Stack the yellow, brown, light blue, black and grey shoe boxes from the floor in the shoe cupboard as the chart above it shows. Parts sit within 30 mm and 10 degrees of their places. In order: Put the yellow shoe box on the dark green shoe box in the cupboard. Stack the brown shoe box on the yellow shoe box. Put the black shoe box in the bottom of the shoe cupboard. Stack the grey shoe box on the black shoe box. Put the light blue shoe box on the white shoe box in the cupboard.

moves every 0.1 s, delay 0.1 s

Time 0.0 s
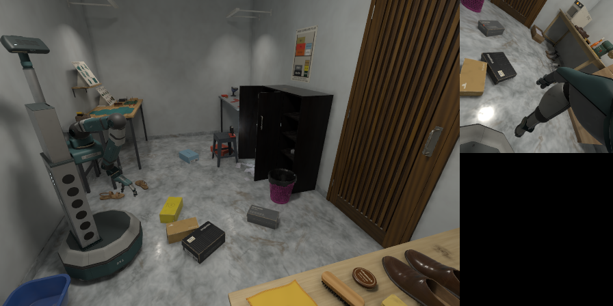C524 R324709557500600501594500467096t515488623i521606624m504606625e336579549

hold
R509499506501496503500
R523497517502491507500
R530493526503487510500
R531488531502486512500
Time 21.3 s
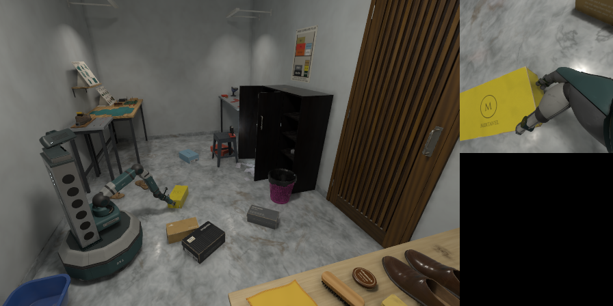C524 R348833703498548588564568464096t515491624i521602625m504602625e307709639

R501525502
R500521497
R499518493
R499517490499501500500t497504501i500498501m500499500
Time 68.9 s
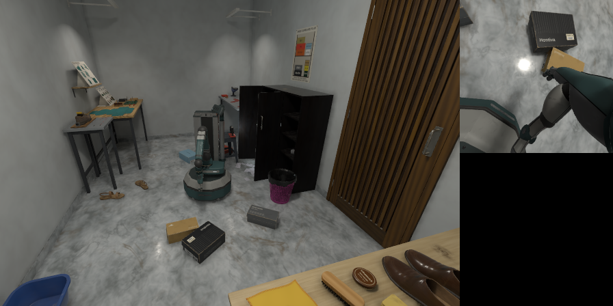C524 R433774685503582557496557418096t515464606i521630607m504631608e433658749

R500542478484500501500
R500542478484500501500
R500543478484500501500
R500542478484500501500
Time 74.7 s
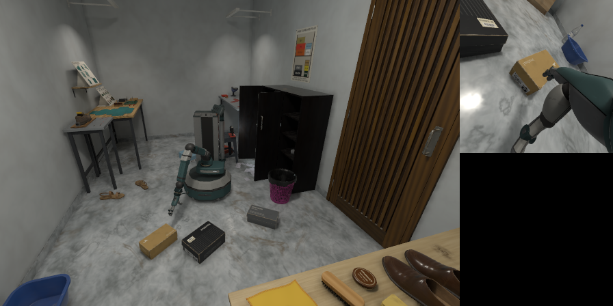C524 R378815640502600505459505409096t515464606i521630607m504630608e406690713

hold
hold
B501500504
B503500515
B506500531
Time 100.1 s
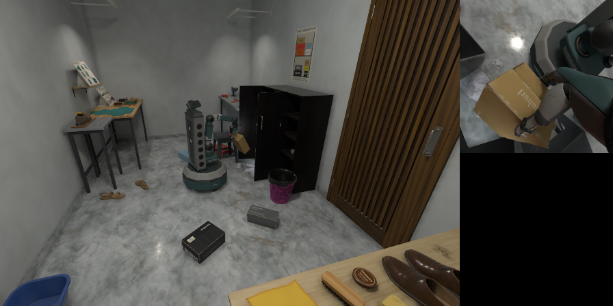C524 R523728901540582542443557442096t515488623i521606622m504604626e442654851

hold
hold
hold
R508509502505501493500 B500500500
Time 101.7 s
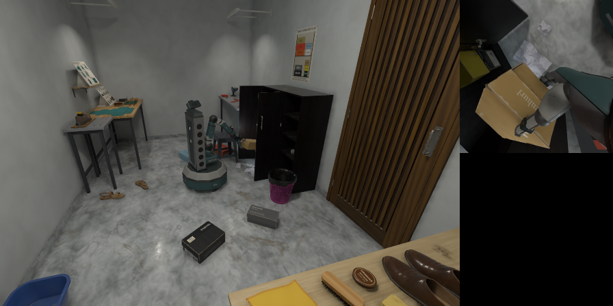C524 R552755906581518555493598480096t515488623i521606622m504604626e452656855

R516518500508502487500
R512513500506502490500
R508508500504501493500
R504503500
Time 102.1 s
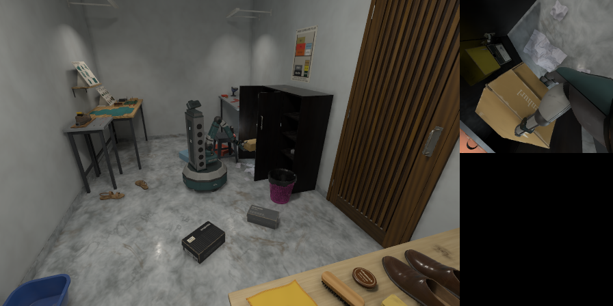C524 R559762906584499554508599489096t515488623i521606622m504604626e465661861

R502502499501500498500
R501500499501500498500
R500500500
hold
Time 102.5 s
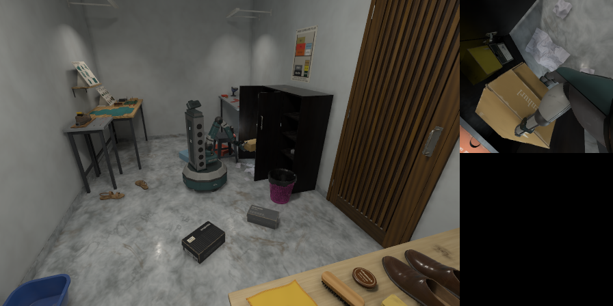C524 R559763906584497553510599490096t515488623i521606622m504604626e467662862

hold
hold
R511502482501505499500
R521505463501509499500
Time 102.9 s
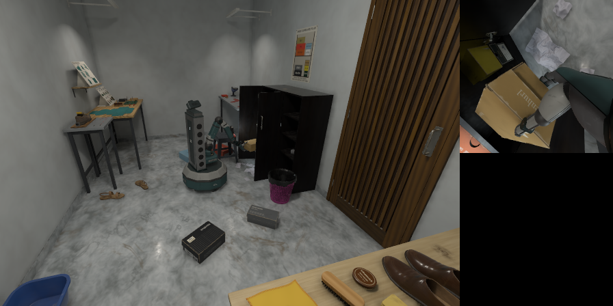C524 R560763905585497553510599490096t515488623i521606622m504604626e467662862

R523506455501511499500
R522505452501511499500
R521506451501511499500
R521506453501511499500
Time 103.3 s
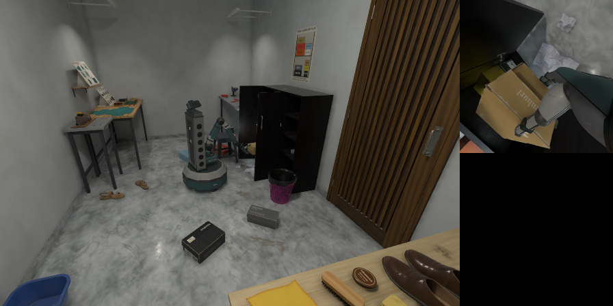C524 R570766886592497539508599489096t515488623i521606622m504604626e472664859

R526507460501510499500
R532508471501507499500
R538507488
R543504502
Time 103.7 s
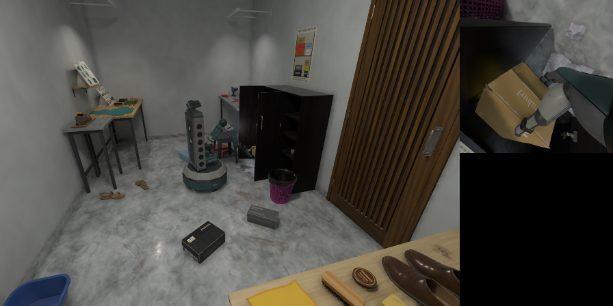C524 R582769871596497527506599489096t515488623i521606622m504604626e480668855

R544502509
R544500511
R544499512
R544499513
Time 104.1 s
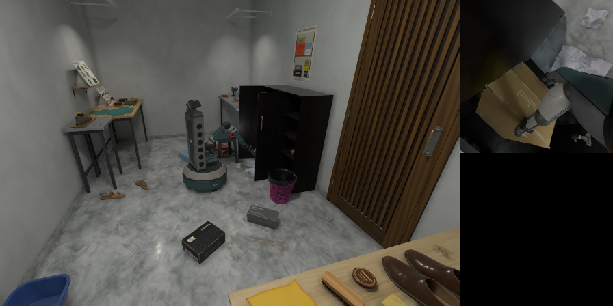C524 R601770875596497527506599489096t515488623i521606622m504604626e490675857

R544499514500499498500
R543498514
R542499513500499499500
R541499513
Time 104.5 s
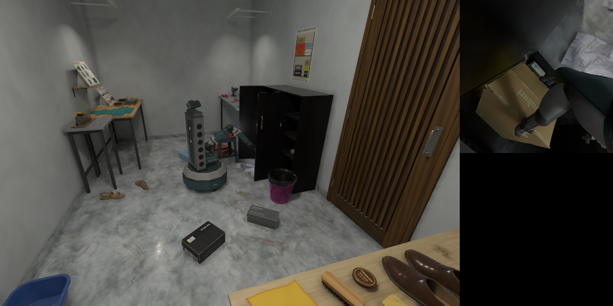C524 R620770880596497528506599489096t515488623i521606622m504604626e499685859

R538500513
R535500512501499498500
R526503510
R517505508
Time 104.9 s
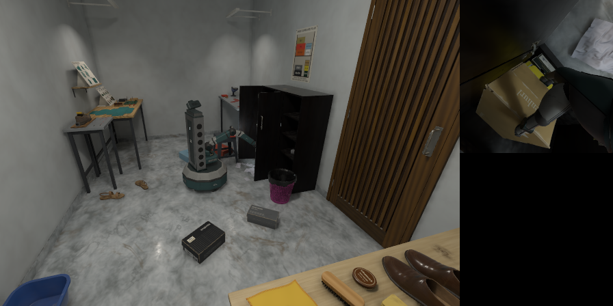C524 R636771885596497529506599489096t515488623i521606622m504604626e508698861

R509507505
R503509502500499500500t498520502i500479503m501479500
R500507501t499507502i500493502m500493501
R499505501500500500500t501499500i500501499m500501500
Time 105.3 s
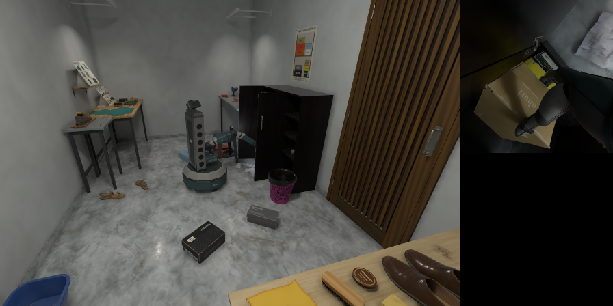C524 R639773886596496529507599489096t515488623i521606622m505604626e511704862

Rt501498500i499504498m500504499
Rt501499500i499507497m500506498
Rt500491495i500514492m499512493
Rt502491493i500510495
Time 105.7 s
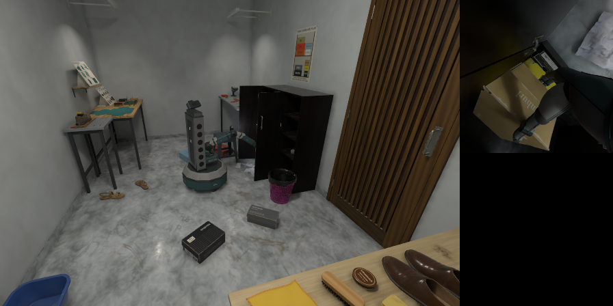C524 R639774886596496529507599489096t516481620i521611620m505608624e511704862

Rt500492493i500503499m500507496
Rt499500499i500498502
R500500500t500503502
Rt500503502
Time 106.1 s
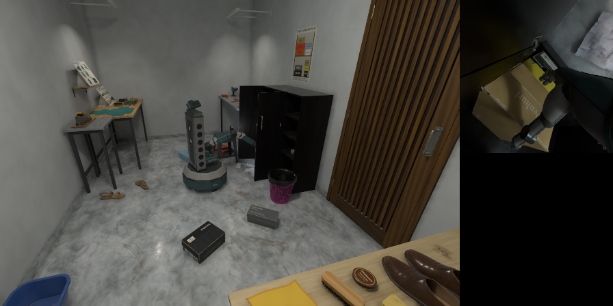C524 R639774886596496529507599489096t516474615i521617617m504617619e511704862

Rt499502501
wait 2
R487499496
R475497493
R475483494501500496500
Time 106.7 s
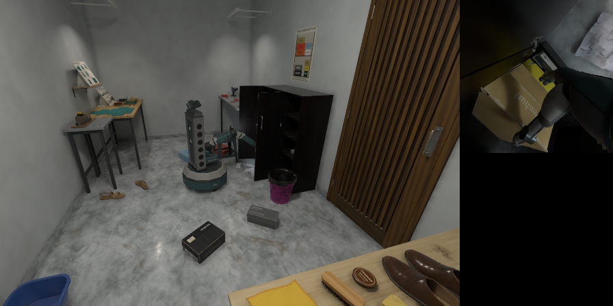C524 R637775886596496529507599489096t515477617i521616618m504617619e510702862

R483471497502500493500
R496468501502500492500
R509474505501499494500
R516485506
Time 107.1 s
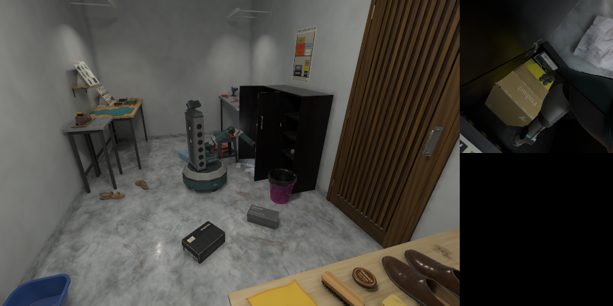C524 R630764884595488529515598491096t515477617i521616618m504617619e504692860

R519495506500500499500
R521500506
R520500506
R520500506500500500500
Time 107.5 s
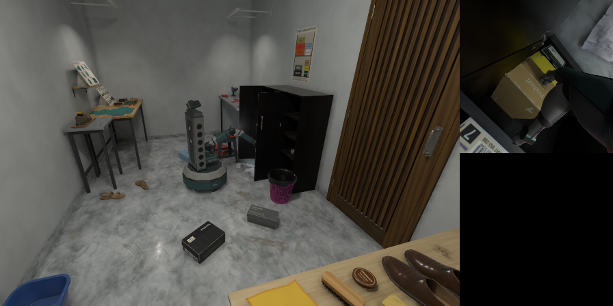C524 R638760887594485530518598491096t515477617i521616618m504617619e507697861

R515499504
R490496497500500501500
R463491489499500503500
R450486484499501504500
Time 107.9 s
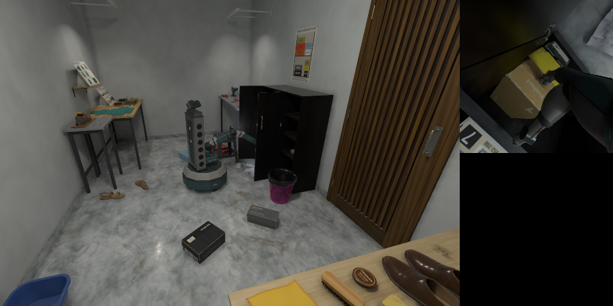C524 R641760888594486530517598491096t515477617i521616618m504617619e508700862

R449485484499501506500
R455484486499501506500
R463485489499501506500
R474489492499500505500
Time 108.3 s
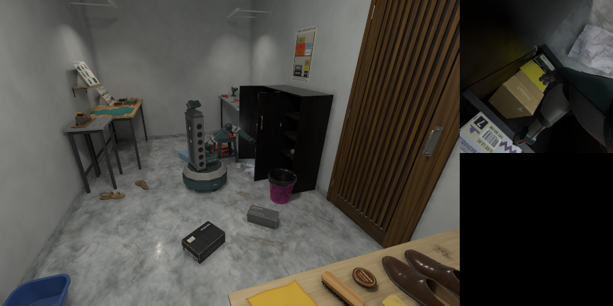C524 R620754881596493529510599490096t515477617i521616618m504617619e495680858

R484492495499500503500
R492496498
R496498499500500501500
hold
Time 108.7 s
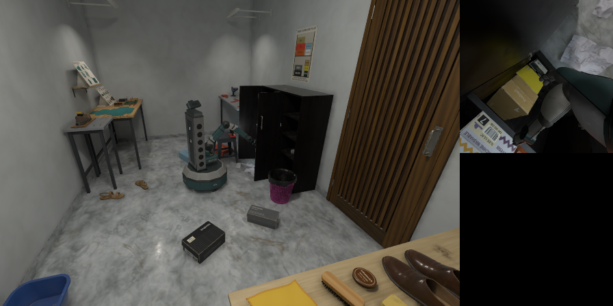C524 R612750879596498529505599488096t515477617i521616618m504617619e488674857

R499500500
hold
hold
hold
R469500493492495506500t499497498i500504498m500503498
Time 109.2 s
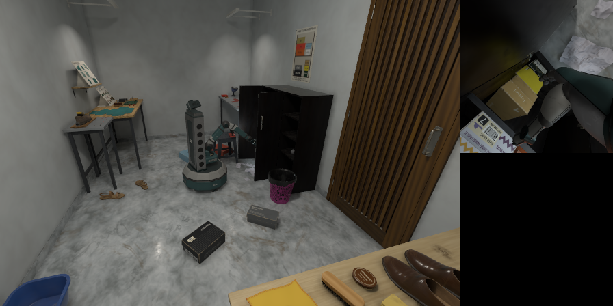C524 R612750879596499528505599488096t515477617i521616618m504617619e488673857

R438500487485491511500t500495496i500506495m500506495
R426497485484488513500t500494496i500506495
R426501485484487514500t501496497i500504496m500504496
R426500486484485514500t501495497i500505497m500505497
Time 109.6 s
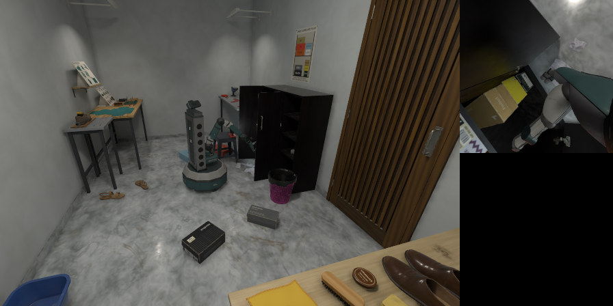C524 R587751874590519539493595469096t514471613i521622613m504623615e473663853

R426500487483483515500t501495496i500506495m500506495
R431500491483479515500t500495495
R438500495483476514500t500496496i500503497m500503497
R448500500484473513500
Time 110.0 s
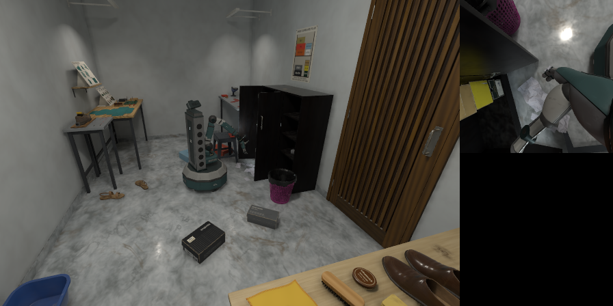C524 R556752870570547553487582444096t515465608i521628608m504629610e450655849

R458500504485472511500t500499499
R469501508487470509500
R478500511488469508500
R484500513489469507500
